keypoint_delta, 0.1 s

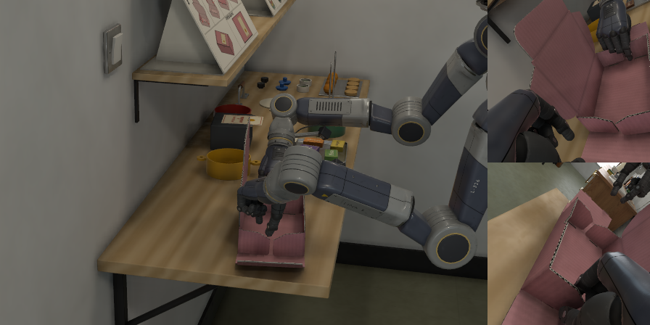R 101 780 1729, -7 99 -14, -10 -15 -98, 0, tips 14 45 122, 16 56 126, 6 45 63, -9 31 74, -19 33 68. L 56 686 1438, -6 97 23, 47 23 -85, 12, tips 15 -28 125, 15 -66 126, 6 -43 75, -10 -40 66, -22 -39 60. Base. Camera 799, 1 36 93, 100 -2 0

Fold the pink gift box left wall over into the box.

R499511499505501502505501502t507535478i508462476m500500500r500502505l501500501 L491502473524497516508495516t500500500i500500500m500500500r500500499l500500500 B500500500
